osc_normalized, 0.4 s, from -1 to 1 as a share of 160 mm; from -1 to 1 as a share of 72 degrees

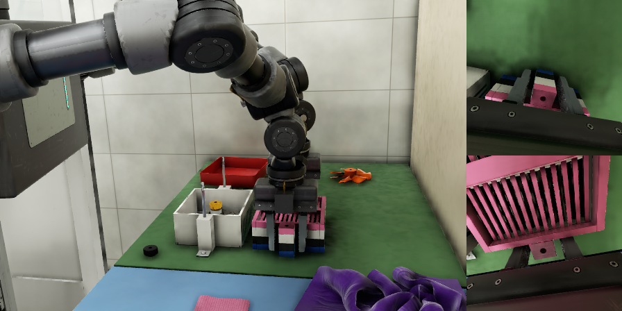R 560 -47 24, 0 0 -100, 98 -17 0, 44. L 592 131 25, 0 0 -100, 99 -17 0, 44. Base. Camera 500 -850 419, -4 96 -27, 100 3 -5

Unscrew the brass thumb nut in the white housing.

[-0.048, 0.041, 0.325, -0.001, -0.002, -0.208, 0.20, -0.014, 0.081, 0.297, 0.000, 0.000, 0.000, 0.20, 0.000, 0.000, 0.000]
